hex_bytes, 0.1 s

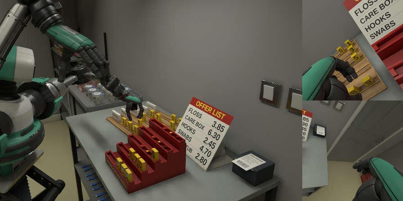R -174 161 621, 0 100 0, 99 0 -11, 96, tips 15 -12 123, 21 106 124, 4 106 125, -13 107 122, -28 104 102. L -90 513 1178, 1 100 1, -84 2 -54, 32, tips 15 -23 125, 24 -71 125, 7 -71 126, -10 -40 66, -22 -39 60. Base. Camera 660, 0 34 94, 100 1 0

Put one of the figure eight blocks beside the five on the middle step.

8008008008008008000008008008008008008008008008008008008008008008006F77A586C7FA7F97D7A9E800800800800800800800800800800800800800800800800800800
